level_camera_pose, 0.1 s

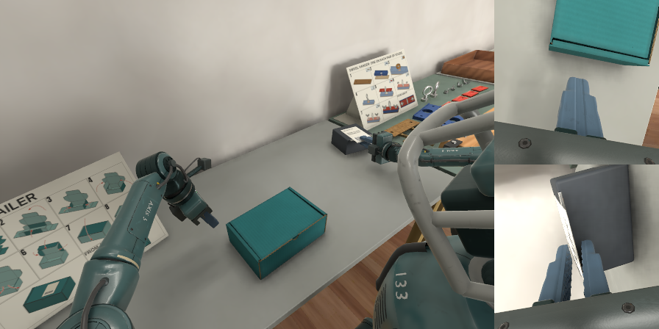R 416 557 868, -30 21 93, 6 98 -20, 12. L -133 478 425, 37 92 12, 54 -10 -84, 0. Base. Camera 633, -6 59 81, 100 10 0
R604639467470521593506598480012 L467620356537592512554490416000 B500500500

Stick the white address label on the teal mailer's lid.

R604639467470521593506598480000
